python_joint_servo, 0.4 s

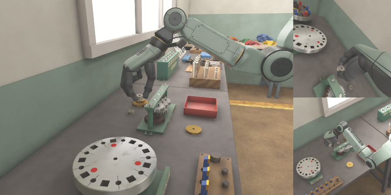R joints -9 20 98 15 -84 -21, 662 159 148, 0 1 -100, 84 54 0, 18, tips 19 37 149, 31 73 150, 8 75 150, -14 51 67. Torso joints 743. Base. Camera 417 767 395, 32 -87 -37, -94 -34 -1
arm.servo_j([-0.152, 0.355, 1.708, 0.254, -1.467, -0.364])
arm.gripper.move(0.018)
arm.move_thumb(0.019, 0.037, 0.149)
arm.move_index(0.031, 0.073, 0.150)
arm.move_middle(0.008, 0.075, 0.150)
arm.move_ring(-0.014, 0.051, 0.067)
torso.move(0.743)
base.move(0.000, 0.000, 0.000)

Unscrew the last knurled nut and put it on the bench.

arm.servo_j([-0.236, 0.411, 1.546, 0.055, -1.313, -0.076])
arm.gripper.move(0.003)
arm.move_thumb(0.020, 0.051, 0.145)
arm.move_index(0.029, 0.065, 0.148)
arm.move_middle(0.008, 0.068, 0.148)
